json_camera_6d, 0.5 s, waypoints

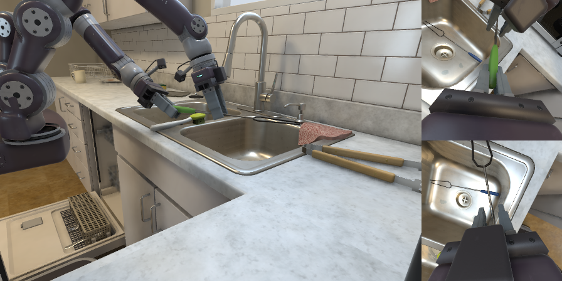R 25 -75 694, 32 93 18, -35 29 -89, 30. L -106 -82 739, 74 64 -24, -34 4 -94, 16. Camera 425, 2 -95 -33
{"right": {"position": [0.025, -0.075, 0.694], "rotation": [0.879, -0.225, -0.419, -0.349, 0.295, -0.890], "gripper": 0.030}, "left": {"position": [-0.106, -0.082, 0.739], "rotation": [0.589, -0.771, -0.241, -0.335, 0.038, -0.941], "gripper": 0.016}}

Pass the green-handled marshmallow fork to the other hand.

{"right": {"position": [0.005, -0.123, 0.658], "rotation": [0.870, -0.259, -0.419, -0.333, 0.317, -0.888], "gripper": 0.030}, "left": {"position": [-0.106, -0.082, 0.739], "rotation": [0.588, -0.772, -0.240, -0.335, 0.037, -0.941], "gripper": 0.000}}
